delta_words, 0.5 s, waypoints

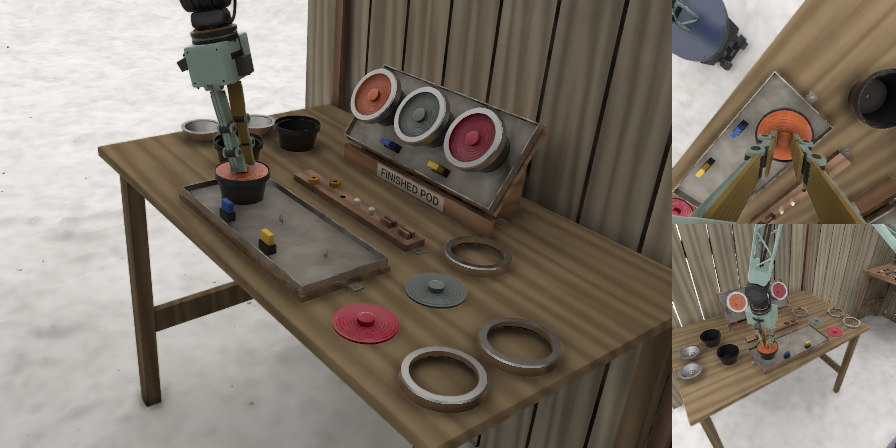R -167 576 1385, 20 98 -7, 32 0 95, 27. Base. Camera 679, 2 46 89, 100 -5 0

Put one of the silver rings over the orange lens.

R right 5 up 11 near 2 tipaway 0 open 11 B499500500
